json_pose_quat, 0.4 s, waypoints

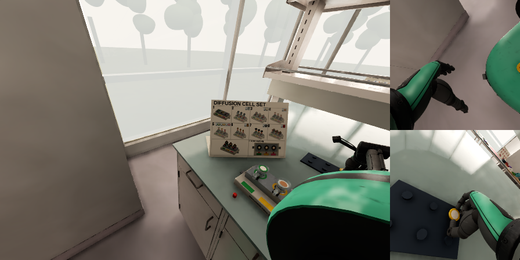R 81 -917 862, 0 0 -100, -9 -100 0, 18, tips 17 23 106, 17 67 108, 6 44 74, -10 41 66, -22 39 59. L 131 312 419, -13 16 -98, -99 7 14, 96, tips 15 12 123, 21 -106 124, 4 -106 125, -13 -107 122, -28 -104 102. Base. Head -32 28. Camera 121 -48 1344, 70 -47 -54, -53 -85 5
{"right": {"position": [0.081, -0.917, 0.862], "rotation": [0.001, 0.999, -0.045, 0.002], "gripper": 0.018, "thumb": [0.017, 0.023, 0.106], "index": [0.017, 0.067, 0.108], "middle": [0.006, 0.044, 0.074], "ring": [-0.010, 0.041, 0.066], "little": [-0.022, 0.039, 0.059]}, "left": {"position": [0.131, 0.312, 0.419], "rotation": [0.007, -0.676, 0.730, 0.104], "gripper": 0.096, "thumb": [0.015, 0.012, 0.123], "index": [0.021, -0.106, 0.124], "middle": [0.004, -0.106, 0.125], "ring": [-0.013, -0.107, 0.122], "little": [-0.028, -0.104, 0.102]}, "base": [0.000, 0.000, 0.000], "head": [-0.558, 0.490]}

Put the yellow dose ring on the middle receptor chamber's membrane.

{"right": {"position": [0.081, -0.917, 0.871], "gripper": 0.002, "thumb": [0.017, 0.027, 0.105], "index": [0.018, 0.062, 0.106], "middle": [0.006, 0.044, 0.071], "ring": [-0.010, 0.041, 0.063], "little": [-0.020, 0.039, 0.056]}}
